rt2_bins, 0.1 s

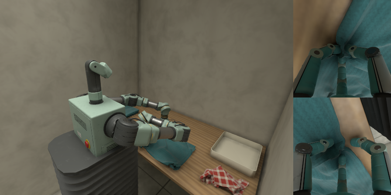R 348 -21 821, 0 0 -100, -50 87 0, 40, tips 0 -28 147, 24 14 147, -24 14 147. L 586 -23 815, 0 0 -100, -50 -86 0, 5, tips 0 13 144, 7 -4 144, -9 -6 144. Base. Camera -254 -624 1531, 67 65 -36, 70 -71 2

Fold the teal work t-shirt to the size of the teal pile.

0 128 128 128 128 128 128 166 128 127 128 129 128 128 127 129 128 128 128 128 128 128 128 222 128 128 128 128 128 128 128 128 128 128 128 128
